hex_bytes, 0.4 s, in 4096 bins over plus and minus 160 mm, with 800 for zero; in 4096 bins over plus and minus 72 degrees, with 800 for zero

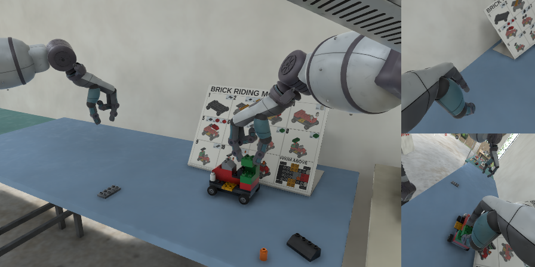R 122 313 748, 0 100 0, -85 0 53, 13, tips 21 35 153, 24 81 155, 9 56 78. L -344 284 1049, -1 100 0, -64 -1 -77, 20, tips 21 -30 153, 23 -86 155, 9 -54 93. Base. Camera 447, 0 31 95, 100 1 0

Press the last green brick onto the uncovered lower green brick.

8117FE906800800800FFF800800800800800800800800800800800800800800800D52800800800800800800800800800800800800
